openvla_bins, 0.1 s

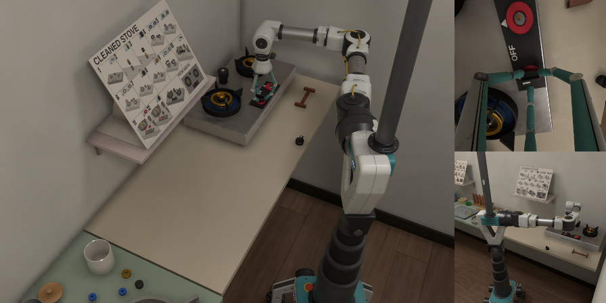R 144 -237 2136, 0 71 70, 38 65 -66, 28, tips 0 -19 198, 19 11 199, -17 11 198. Base. Camera 1434, 0 -71 -70

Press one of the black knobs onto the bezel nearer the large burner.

128 128 128 128 128 128 50 128 128 128 128 128 128 128 128 128 128 128 128
